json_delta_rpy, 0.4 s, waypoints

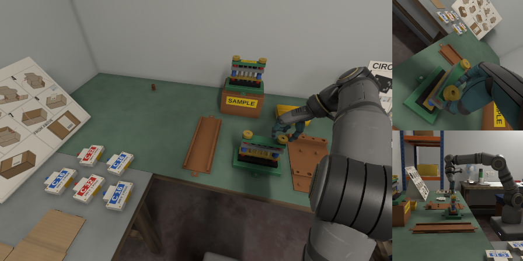R 469 12 937, 0 -1 -100, 3 100 -1, 20, tips 13 17 105, 13 63 106, 5 36 62. Base. Camera 20 178 1345, 71 17 -69, 23 -97 0

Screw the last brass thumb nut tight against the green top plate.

{"arm": {"position": {"x": -0.8, "y": 0.4, "z": -1.5}, "rotation": {"roll": 0.5, "pitch": 0.1, "yaw": 16.5}, "thumb": {"thumb_x": -0.1, "thumb_y": 0.1, "thumb_z": 0.0}, "index": {"index_x": 0.0, "index_y": -0.2, "index_z": 0.0}, "middle": {"middle_x": -0.2, "middle_y": 0.3, "middle_z": -0.4}}, "base": {"forward": -0.1, "left": 0.0, "turn_left": 0.0}}
